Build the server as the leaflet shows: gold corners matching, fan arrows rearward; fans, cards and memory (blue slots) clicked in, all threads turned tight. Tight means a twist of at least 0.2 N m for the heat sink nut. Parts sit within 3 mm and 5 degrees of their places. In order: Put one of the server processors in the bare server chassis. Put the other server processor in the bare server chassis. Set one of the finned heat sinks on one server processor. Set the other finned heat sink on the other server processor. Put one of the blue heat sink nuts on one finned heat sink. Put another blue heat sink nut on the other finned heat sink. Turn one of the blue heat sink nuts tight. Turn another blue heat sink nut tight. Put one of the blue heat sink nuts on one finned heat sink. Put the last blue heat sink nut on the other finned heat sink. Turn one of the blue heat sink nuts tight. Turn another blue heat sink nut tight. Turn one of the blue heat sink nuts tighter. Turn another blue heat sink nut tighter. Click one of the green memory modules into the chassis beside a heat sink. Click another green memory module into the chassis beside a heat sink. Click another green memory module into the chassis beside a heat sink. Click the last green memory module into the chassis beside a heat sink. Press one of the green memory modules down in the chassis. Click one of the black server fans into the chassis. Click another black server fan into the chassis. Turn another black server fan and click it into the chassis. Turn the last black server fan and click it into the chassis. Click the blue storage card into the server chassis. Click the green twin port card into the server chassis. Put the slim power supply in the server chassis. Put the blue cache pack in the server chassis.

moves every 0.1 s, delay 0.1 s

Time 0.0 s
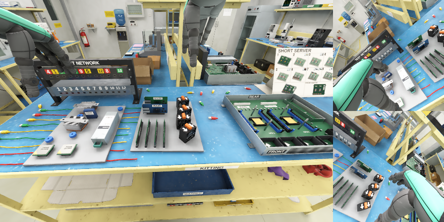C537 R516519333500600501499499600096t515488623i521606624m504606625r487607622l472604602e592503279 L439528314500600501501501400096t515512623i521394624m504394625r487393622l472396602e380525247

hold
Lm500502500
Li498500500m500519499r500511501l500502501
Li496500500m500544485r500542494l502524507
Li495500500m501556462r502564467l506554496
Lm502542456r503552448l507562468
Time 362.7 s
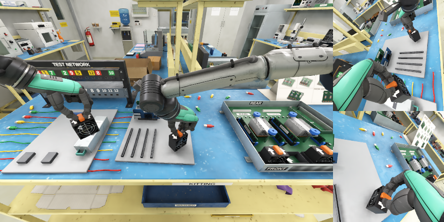C538 R513579325500600500576500565008t515534624i523557625m508557625r490541557l478542552e574509289 L439560319501600500422500437008t515466624i523442625m507443625r490457556l478458551e377531236

R510486493500468501500e538491482 L562499487501521500500
R510490492500466500500 L566499486500522499500
R509491492500466500500r500502499 L566499486500523499500e520488542
R509492492499467501500 L565500486501523499500e525487543
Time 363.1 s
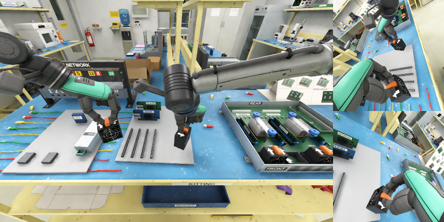C537 R516573322500600500540500592008t515534624i523557625m508557625r490541557l478542551e588506282 L462560315500600501408500462008t516466624i523442625m507443625r490457556l478458551e381528250

R509492493499467501500 L562500486501522499500t502473489m498514493e529488542
R509492493500466501500 L553499488500518499500
R509492492500466500500 L540500491500513499500
R509492492500466500500 L522500495500507499500
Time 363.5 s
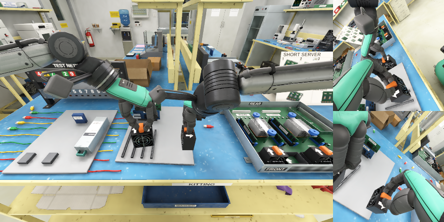C537 R520570320500600500493500600008t515534624i523557625m508557625r490543556l478542551e605510273 L487560309501600501400501491008t515466624i523442625m505443625r490457556l478458551e392524267

R508491492500466501500
R508492491500466501500e522513476
R509492492500466500500
R509491493500466500500
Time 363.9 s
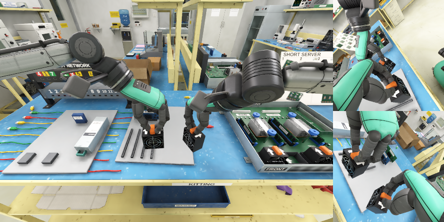C537 R524567316500600500447500585008t515534624i523557625m508557625r490543556l478542551e617516263 L493560308502600500400502498008t515466624i523442625m505443625r490457556l478458551e395524271

R509492493500466501500 L500499500
R509492493500466501500
R509492493500466500500
R509491492500466500500
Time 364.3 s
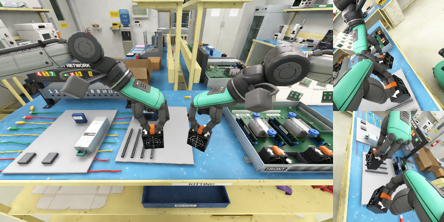C537 R528564313500600500414500551008t515534624i523557625m508557625r490543556l478542551e621521258 L493560308502600500400502498008t515466624i523442625m505443625r490457556l478458551e395524271

R509492492500468500500
R507493494500473501500e496500505
R505495496500479500500
R503497498500488500500
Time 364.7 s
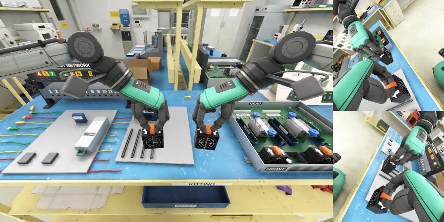C537 R531560310499600500400499509008t515534624i523557625m508557625r490543556l478542551e621523259 L493560308502600500400502498008t515466624i523442625m505443625r490457556l478458551e395524271

Ri499487495m498485493
hold
Lt502473489
Ri497489495m497485492
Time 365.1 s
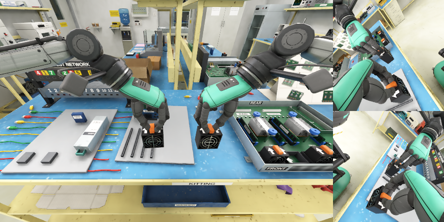C538 R532559310499600500400499499008t515534624i524557625m508557625r490543556l478542551e620523260 L493559308502600500400502498008t515466624i523442625m505443625r490457556l478458551e395524271

hold
hold
L500500500
hold
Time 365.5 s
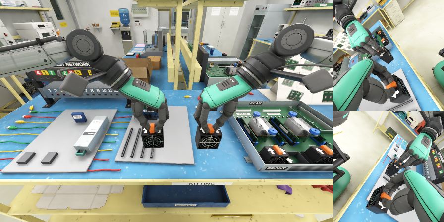C538 R532559310499600500400499499008t515534624i524557625m507557625r490543556l478542551e620523260 L493560308502600500400502498008t514466624i523443625m505443625r490457556l478458551e395524271

hold
L500499500
hold
B500498500
B500493500
B500486500
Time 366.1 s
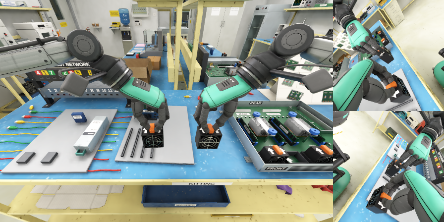C538 R532559310500600500400500499008t515534624i523557625m507557625r490543556l478542551e620523260 L493560308502600500400502498008t514466624i523443625m505443625r490457556l478458551e395524271

B500479501
Lt501473489 B500471501
B500464501
B500458501
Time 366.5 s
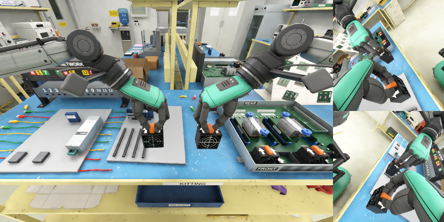C538 R532559310500600500400500499008t515534624i523557625m507557625r490543556l478542551e619522260 L493560308502600500400502498008t514466624i523443625m505443625r490457556l478458551e394524271

B500453501
B500448501
B500444501
B500440501
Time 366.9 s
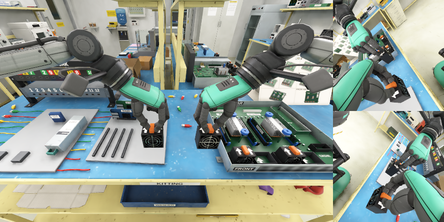C538 R532559310500600500400500499008t515534624i523557625m507557625r490543556l478542551e618522260 L493560308502600500400502498008t513466624i523443625m505443625r490457556l478458551e393524271

B500437501
B500435502
B500435502
B500435502
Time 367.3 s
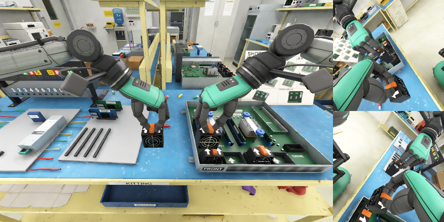C538 R532559310500600500400500499008t515534624i523557625m507557625r490543556l478542551e617522260 L493560308502600500400502498008t513466624i523443625m505443625r490457556l478458551e392524271

B500435501
B500436501
B500439501
B500442502
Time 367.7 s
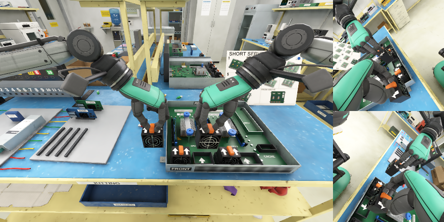C538 R532559310499600500400499499008t515534624i523557625m507557625r490543556l478542551e617523260 L493560308502600500400502498008t513466624i523443625m505443625r490457556l478458551e392524271

B500446501
B500451501
B500457501
B500463501
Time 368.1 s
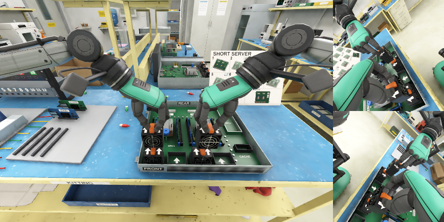C538 R532559310499600500400499499008t515534624i523557625m507557625r490543556l478542551e617523260 L493560308502600500400502498008t513466624i523443625m505443625r490457556l478458551e392524271

B500470501
B500477500
B500484500
B500491500
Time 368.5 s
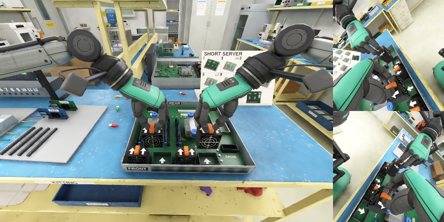C538 R532559310499600500400499499008t515534624i523557625m507557625r490543556l478542551e619523260 L493560308501600500400502498008t513466624i523443625m505443625r490457556l478458551e394524271

hold
Lt503472489i498513495
hold
hold
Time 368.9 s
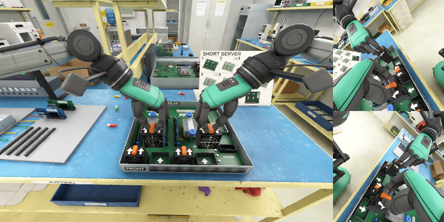C538 R532559310500600500400500499008t515534624i523557625m507557625r490543556l478542551e620523260 L493560308502600500400502498008t513466624i523443625m505443625r490457556l478458551e395524271

hold
R504512498501500500500 L504512499
R506525497 L507524499500501500500
R508534497502501500500 L509533498
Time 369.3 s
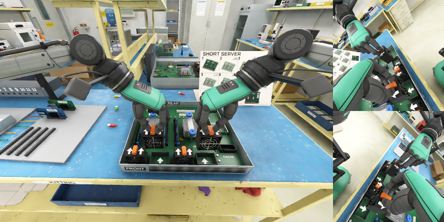C538 R533563310500600501400500499008t515534624i523557625m507557625r490543556l478542551e621523259 L494563308502600500400502498008t513466624i523443625m505443625r490457556l478458551e395524271

R509535497503501500500 L510533498501501501500
R508529497 L508528498501501501500
R505520497 L506519498e504503504
R502509498501500500500 L502509499
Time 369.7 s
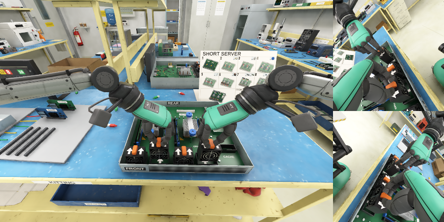C538 R536576309500600504400500500008t515534624i523557625m507557625r490543556l478542551e624529255 L497575308501600501400501499008t513466624i523443625m505443625r490457556l478458551e397529274

hold
hold
R500499500
hold
R500500501 L500500500499501500500
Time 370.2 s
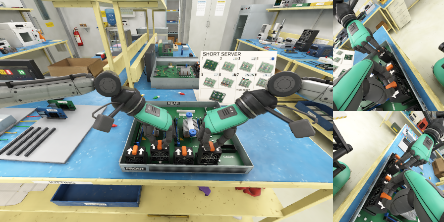C538 R537578309500600505400500500008t515534624i523557625m507557625r490543556l478542551e624530254 L498577308501600501400501499008t513466624i523443625m505443625r490457556l478458551e397529274

R499501502501501500500 L499501499498501500500
L499501499498501500500
hold
hold
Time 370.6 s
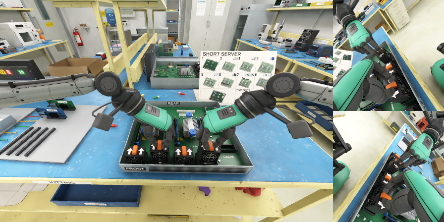C538 R536578309500600505400500501008t515534624i523557625m507557625r490543556l478542551e624530255 L498577308501600499400501501008t513466624i523443625m505443625r490457556l478458551e398529274

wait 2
R501501500 L499501499
R501503500499500500500 L499504499
R500505499 L499506499
R500506499 L500506500
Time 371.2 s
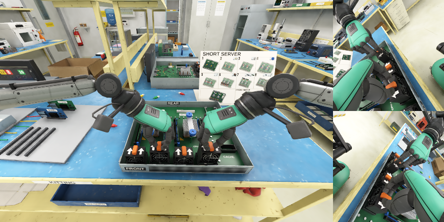C538 R537579309500600505400500501008t515534624i523557625m507557625r490543556l478542551e624530255 L497579307501600499400501501008t513466624i523443625m505443625r490457556l478458551e397530274

R500506499 L500505500
R500504500 L500504500
R500502500
Rt504527488i498489496
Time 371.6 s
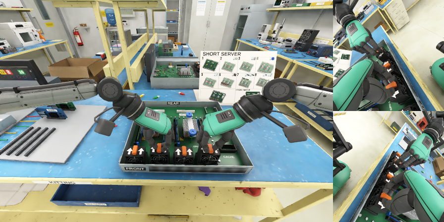C538 R537581309500600504400500501008t515534624i523557625m507557625r490543556l478542551e624531255 L497581307501600499400501501008t513466624i523443625m505443625r490457556l478458551e397531274

hold
hold
hold
R500503499 L500503499
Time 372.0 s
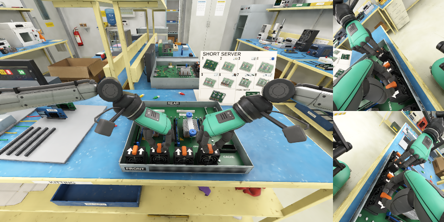C538 R537582309500600504400500501008t516535624i524558625m507557625r490543556l478542551e624531255 L497581307501600499400501501008t513466624i523443625m505443625r490457556l478458551e397531274

R500508499 L500508499
R500510500 L500510499
R500510500e500498500 L500510500
R500509500 L500509500
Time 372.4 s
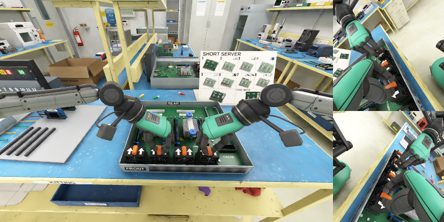C538 R537585309500600504400500501008t516535624i524558625m507557625r490543556l478542551e624532255 L497584307501600499400501501008t513466624i523443625m505443625r490457556l478458551e397532274

R500511499 L500512499
R500515500 L500516500
R501518501t503527489i498486495m499486493 L500519501t505472488i498514494m500513493
R501518500 L500519500
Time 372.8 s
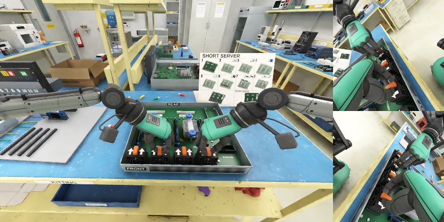C537 R537586311499600506400499501008t515534624i523557625m507557625r490543556l478542551e624532257 L498586309501600500400501500008t513466624i523443625m505443625r490457556l478458551e398533276

L500518500
R501514500 L500514500
R501509500 L500509500
R501504499 L500504500
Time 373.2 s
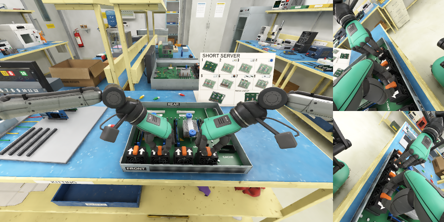C537 R536586311500600505400500501008t516533624i524556625m508556625r490543556l478542551e624532257 L498585309501600500400501500008t513466624i523443625m505443625r490457556l478458551e398533276

R501500499 L500500500
R501498499 L500498499
R501496499 L500496499500500500500
hold
